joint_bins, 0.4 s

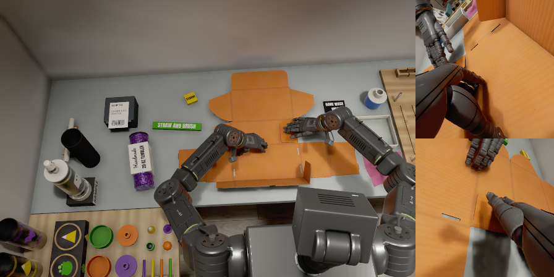R joints 48 35 -61 74 76 -59 -39, 550 -158 802, -6 -12 -99, 41 90 -14, 24, tips 47 87 62, 23 121 80, 4 128 87, -15 119 85, -34 103 72. L joints 44 28 -62 79 78 -57 -50, 504 57 794, 1 -1 -100, -13 99 -1, 81, tips 12 10 103, 18 -88 105, 3 -90 105, -11 -90 102, -24 -88 86. Torso joints 751. Base. Camera -39 188 2113, 42 3 -91, -4 -100 -5

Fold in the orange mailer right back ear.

123 158 141 166 147 122 122 78 128 128 128 128 128 128 128 128 127 128 130 126 128 128 128 128 128 128 128 128 128 128 255 128 128 128 128 128 128 128 128 128 128 128 128 128 128 128 128 128 128 128
